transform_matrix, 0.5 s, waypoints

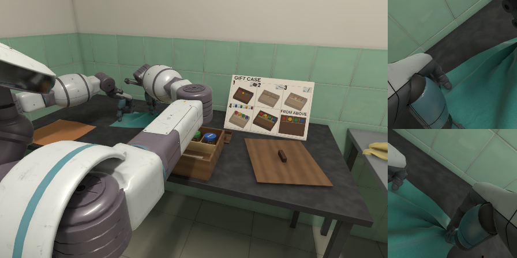R 1015 61 858, 0 0 -100, 100 -4 0, 0, tips 21 45 153, 25 65 155, 9 55 83. L 1041 243 799, 1 0 -100, -99 17 -1, 61, tips 21 2 153, 21 -105 155, 9 -54 93. Base. Camera -124 -430 1334, 88 20 -43, 23 -97 3
right matrix: 0.041 0.999 0.005 1.015 0.999 -0.041 0.001 0.061 0.001 0.005 -1.000 0.858; gripper: 0.000; thumb: 0.021 0.045 0.153; index: 0.025 0.065 0.155; middle: 0.009 0.055 0.083
left matrix: -0.172 -0.985 0.013 1.041 -0.985 0.172 -0.005 0.243 0.002 -0.013 -1.000 0.799; gripper: 0.061; thumb: 0.021 0.002 0.153; index: 0.021 -0.105 0.155; middle: 0.009 -0.054 0.093
base: 0.000 0.000 0.000

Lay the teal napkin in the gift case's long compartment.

right matrix: 0.041 0.999 0.004 1.015 0.999 -0.041 0.000 0.061 0.000 0.004 -1.000 0.857; thumb: 0.021 0.053 0.151; index: 0.026 0.057 0.152
left matrix: -0.184 -0.983 -0.001 1.041 -0.983 0.184 -0.004 0.244 0.004 0.000 -1.000 0.796; gripper: 0.037; thumb: 0.022 -0.012 0.154; index: 0.022 -0.093 0.154; middle: 0.009 -0.054 0.086
base: 0.000 0.001 -0.001
